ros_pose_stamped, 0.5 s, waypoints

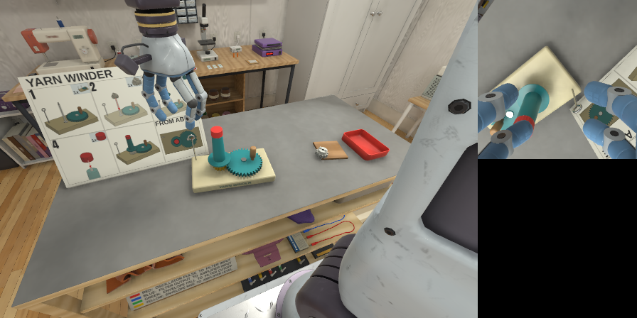R 709 159 232, 0 1 -100, 72 70 0, 55, tips 18 -40 147, 18 31 147, -18 31 147, -18 -31 147. Camera 318 162 451, 68 -24 -69, -34 -94 0
pose: {position: {x: 0.7088, y: 0.1586, z: 0.2315}, orientation: {x: -0.389, y: -0.921, z: -0.002, w: 0.002}}
gripper: {position: 0.0548}
thumb: {thumb_x: 0.0184, thumb_y: -0.0401, thumb_z: 0.1470}
index: {index_x: 0.0184, index_y: 0.0307, index_z: 0.1471}
middle: {middle_x: -0.0184, middle_y: 0.0307, middle_z: 0.1471}
ring: {ring_x: -0.0184, ring_y: -0.0307, ring_z: 0.1471}

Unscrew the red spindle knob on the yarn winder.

pose: {position: {x: 0.7289, y: 0.0805, z: 0.2400}, orientation: {x: -0.529, y: -0.848, z: -0.001, w: -0.001}}
gripper: {position: 0.0282}
thumb: {thumb_x: 0.0184, thumb_y: -0.0266, thumb_z: 0.1461}
index: {index_x: 0.0184, index_y: 0.0156, index_z: 0.1451}
middle: {middle_x: -0.0184, middle_y: 0.0156, middle_z: 0.1451}
ring: {ring_x: -0.0184, ring_y: -0.0156, ring_z: 0.1451}
